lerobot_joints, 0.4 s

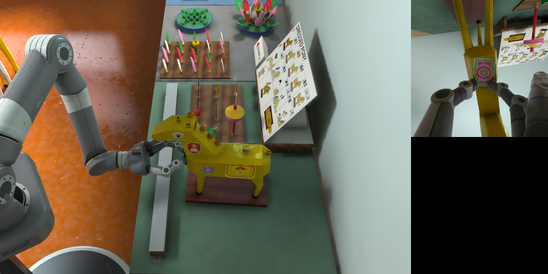R joints -46 70 -14 126 -145 102 89, 581 25 202, 88 -47 2, 46 87 19, 17, tips 0 -14 176, 30 117 164, 0 27 178, -30 117 164. Torso joints 824. Base. Camera 279 -698 1266, 31 55 -78, 87 -50 -1
{"j1.pos": -46.4, "j2.pos": 70.4, "j3.pos": -14.3, "j4.pos": 125.8, "j5.pos": -144.9, "j6.pos": 101.8, "j7.pos": 88.6, "grip.pos": 11, "thumb_x.pos": 0.0, "thumb_y.pos": -13.9, "thumb_z.pos": 175.7, "index_x.pos": 30.3, "index_y.pos": 116.5, "index_z.pos": 164.1, "middle_x.pos": 0.0, "middle_y.pos": 26.8, "middle_z.pos": 178.4, "ring_x.pos": -30.3, "ring_y.pos": 116.5, "ring_z.pos": 164.1, "t1.pos": 824.4, "forward.pos": 0.0, "left.pos": 0.0, "turn_left.pos": 0.0}

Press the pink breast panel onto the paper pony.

{"j1.pos": -47.0, "j2.pos": 71.1, "j3.pos": -13.5, "j4.pos": 125.5, "j5.pos": -143.9, "j6.pos": 102.4, "j7.pos": 88.4, "grip.pos": 0, "thumb_x.pos": 0.0, "thumb_y.pos": -8.9, "thumb_z.pos": 173.5, "index_x.pos": 30.3, "index_y.pos": 120.3, "index_z.pos": 161.1, "middle_x.pos": 0.0, "middle_y.pos": 16.4, "middle_z.pos": 175.4, "ring_x.pos": -30.3, "ring_y.pos": 120.3, "ring_z.pos": 161.1, "t1.pos": 824.4, "forward.pos": 0.0, "left.pos": 0.0, "turn_left.pos": 0.0}
